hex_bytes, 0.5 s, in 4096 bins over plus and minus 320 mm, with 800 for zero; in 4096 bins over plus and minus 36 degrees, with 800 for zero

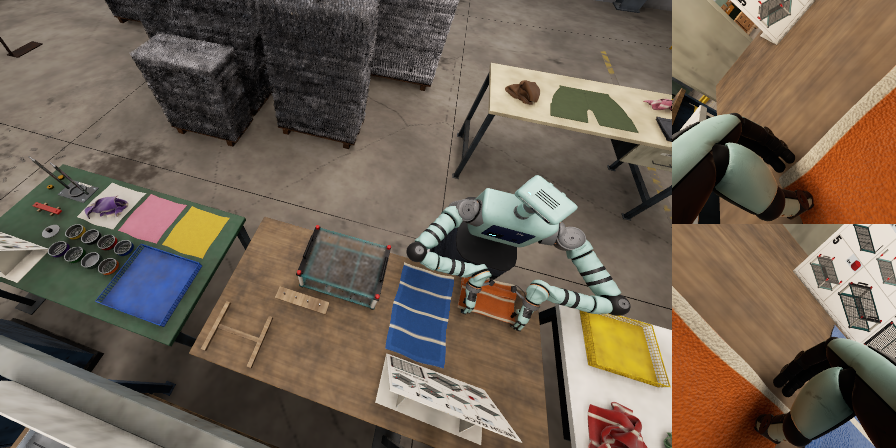R 647 1301 358, 0 100 0, -30 0 -95, 30, tips 13 18 104, 17 60 105, 4 60 105. L 858 1300 291, 0 100 0, 31 0 95, 30, tips 13 -18 105, 18 -60 105, 3 -61 105. Base. Camera 2125, 2 85 53, 100 -2 0

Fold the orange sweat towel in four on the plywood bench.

8017FE80B800800800A15800800800800800800800800800800800813800800800A18800800800800800800800800800800800800
